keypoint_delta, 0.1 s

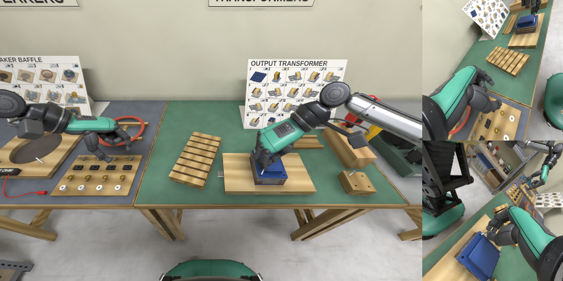R 162 375 262, -1 100 3, -97 0 -26, 1, tips 15 39 125, 24 55 125, 6 54 125, -9 40 63, -22 39 57. L -265 350 280, 12 99 -12, -70 -1 -71, 26, tips 15 -18 125, 15 -75 126, 6 -43 74, -10 -40 66, -22 -39 60. Base. Head 0 42. Camera 516, 0 73 68, 100 0 0

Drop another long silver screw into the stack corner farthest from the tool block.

R500504500496501498504501501t500502500i499499500m500499500r500500500l500500500 L500500500503500503497500497t500500500i500500500m500500500l500500500 B500500500
